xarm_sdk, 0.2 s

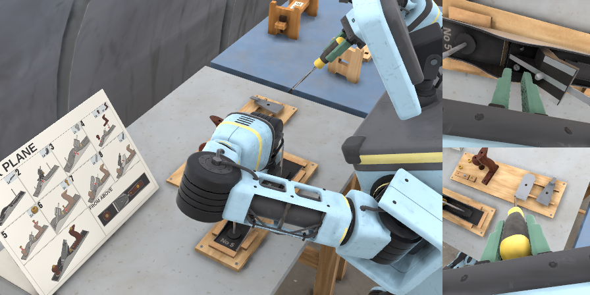R 418 -298 264, 53 37 -77, 57 -82 0, 29. L 393 120 74, 0 0 -100, 0 -100 0, 16. Base. Camera -51 990 1025, 42 -65 -63, -84 -54 0
right.set_servo_cartesian([417.5, -298.2, 264.0, -179.9, -40.0, 34.6])
right.set_gripper_position(226)
left.set_servo_cartesian([393.0, 119.6, 73.7, -179.8, 0.1, 0.2])
left.set_gripper_position(122)
base.move(0.0, 0.0, 0.0)

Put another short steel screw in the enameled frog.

right.set_servo_cartesian([417.7, -298.1, 264.7, -179.9, -40.0, 34.6])
right.set_gripper_position(0)
left.set_servo_cartesian([395.7, 122.5, 88.7, -179.6, -0.3, 0.7])
base.move(0.0, -0.2, 0.0)
